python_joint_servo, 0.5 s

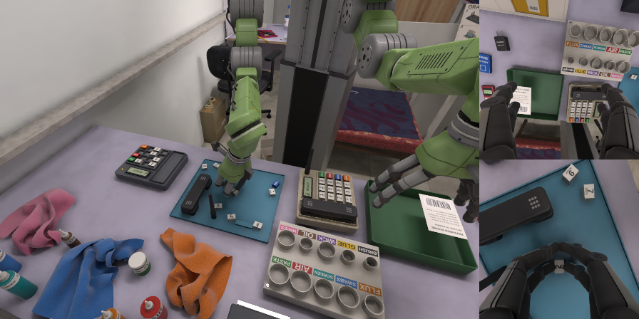R joints -36 13 20 58 124 125 -7, 454 12 28, -1 -26 -97, -100 3 0, 0, tips 18 -5 146, 18 6 146, -18 14 146, -18 -14 146. L joints 37 -24 82 56 117 151 -165, 393 430 217, 0 0 -100, 42 -91 0, 126, tips 18 74 147, 18 -74 147, -18 -74 147, -18 74 147. Torso joints 782. Base. Camera 805 339 579, -57 -47 -68, -61 79 -3
right.servo_j([-0.629, 0.225, 0.346, 1.019, 2.172, 2.178, -0.125])
right.gripper.move(0.000)
right.move_thumb(0.018, -0.005, 0.146)
right.move_index(0.018, 0.006, 0.146)
right.move_middle(-0.018, 0.014, 0.146)
right.move_ring(-0.018, -0.014, 0.146)
left.servo_j([0.641, -0.421, 1.436, 0.980, 2.048, 2.638, -2.872])
left.gripper.move(0.126)
left.move_thumb(0.018, 0.074, 0.147)
left.move_index(0.018, -0.074, 0.147)
left.move_middle(-0.018, -0.074, 0.147)
left.move_ring(-0.018, 0.074, 0.147)
torso.move(0.782)
base.move(0.000, 0.000, 0.000)

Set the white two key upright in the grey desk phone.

right.servo_j([-0.575, 0.095, 0.569, 1.092, 1.983, 2.428, -0.420])
right.move_thumb(0.018, -0.005, 0.145)
right.move_index(0.018, 0.004, 0.145)
right.move_middle(-0.018, 0.010, 0.145)
right.move_ring(-0.018, -0.010, 0.145)
left.servo_j([0.641, -0.423, 1.437, 0.981, 2.047, 2.639, -2.872])
